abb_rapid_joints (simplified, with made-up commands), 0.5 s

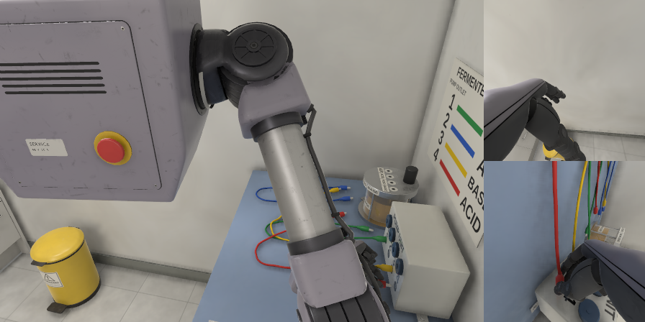R joints -47 19 102 -52 -55 25, 135 -506 53, -27 -82 -51, 94 -12 -31, 7, tips 15 36 124, 22 61 126, 5 56 125, -12 42 56, -28 40 51. L joints 24 -13 105 -25 -89 16, 569 236 288, 7 -3 -100, -92 -38 -5, 96, tips 15 12 123, 26 -105 124, 5 -106 125, -16 -106 122, -40 -102 103. Torso joints 573. Base. Camera -419 -249 713, 86 10 -50, 9 -100 -4
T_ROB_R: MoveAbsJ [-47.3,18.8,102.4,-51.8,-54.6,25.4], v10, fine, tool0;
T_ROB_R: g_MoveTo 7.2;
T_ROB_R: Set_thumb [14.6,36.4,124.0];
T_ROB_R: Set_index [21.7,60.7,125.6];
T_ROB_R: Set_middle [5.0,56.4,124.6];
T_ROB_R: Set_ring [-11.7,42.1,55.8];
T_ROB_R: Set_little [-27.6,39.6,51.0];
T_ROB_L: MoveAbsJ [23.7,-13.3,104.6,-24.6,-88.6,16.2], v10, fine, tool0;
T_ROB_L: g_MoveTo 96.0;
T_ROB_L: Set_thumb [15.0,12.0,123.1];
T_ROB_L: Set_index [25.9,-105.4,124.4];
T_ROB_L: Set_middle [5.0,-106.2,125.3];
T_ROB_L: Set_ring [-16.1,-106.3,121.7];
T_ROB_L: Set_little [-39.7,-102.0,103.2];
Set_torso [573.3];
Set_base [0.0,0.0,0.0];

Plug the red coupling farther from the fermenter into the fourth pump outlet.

T_ROB_R: MoveAbsJ [-48.1,21.8,101.9,-50.0,-54.4,27.4], v30, fine, tool0;
T_ROB_R: g_MoveTo 0.0;
T_ROB_R: Set_thumb [17.5,56.0,116.9];
T_ROB_R: Set_index [20.6,47.2,120.1];
T_ROB_R: Set_middle [5.0,50.4,121.6];
T_ROB_R: Set_ring [-11.7,43.0,55.8];
T_ROB_R: Set_little [-27.6,40.6,51.0];
T_ROB_L: MoveAbsJ [23.7,-13.4,104.6,-24.7,-88.6,16.2], v10, fine, tool0;
Set_base [0.0,-0.1,0.0];
